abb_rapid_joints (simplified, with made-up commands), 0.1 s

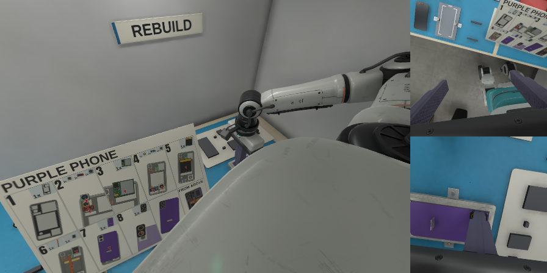R joints 87 100 -112 122 -103 69 -43, 276 -454 38, -1 -1 -100, 92 -39 0, 0. L joints 160 33 -116 91 -34 107 -127, 328 178 509, 0 0 -100, 0 -100 0, 128. Torso joints 389. Base. Head -51 44. Camera 121 -63 562, 45 -56 -69, -78 -63 0
T_ROB_R: MoveAbsJ [87.1,99.5,-111.7,121.5,-103.3,69.4,-42.7], v10, fine, tool0;
T_ROB_R: g_MoveTo 0.0;
T_ROB_L: MoveAbsJ [160.1,33.0,-116.2,91.3,-33.8,107.0,-126.9], v10, fine, tool0;
T_ROB_L: g_MoveTo 128.0;
Set_torso [388.8];
Set_base [0.0,0.0,0.0];
Set_head [-51.0,44.0];

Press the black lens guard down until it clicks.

T_ROB_R: MoveAbsJ [88.3,101.5,-107.9,123.6,-101.1,74.0,-43.5], v200, fine, tool0;
T_ROB_R: g_MoveTo 0.4;
T_ROB_L: MoveAbsJ [160.2,33.2,-116.1,91.3,-33.8,107.2,-126.9], v30, fine, tool0;
Set_base [0.1,0.0,0.0];
